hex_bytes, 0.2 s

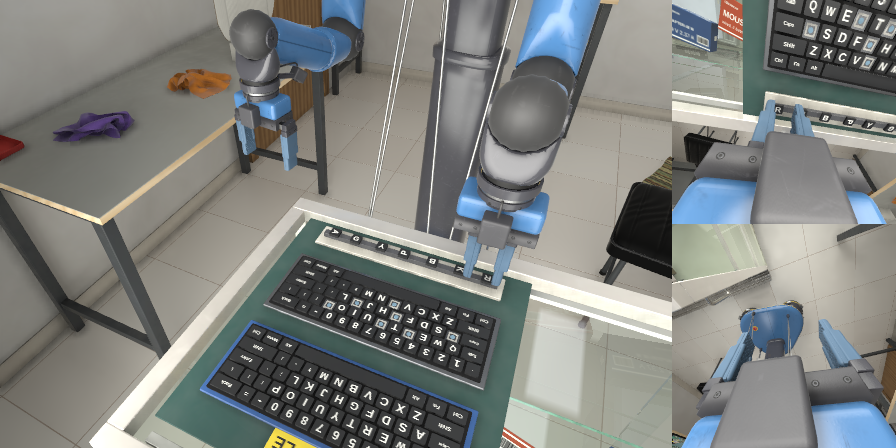R -139 468 748, -1 100 -1, -83 0 56, 94. L 187 442 413, 0 100 -1, -91 0 42, 26. Base. Camera 1485, -1 66 75, 100 2 0

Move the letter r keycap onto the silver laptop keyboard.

8008008008008008000007C77C98397FB7EF80BB95800800800
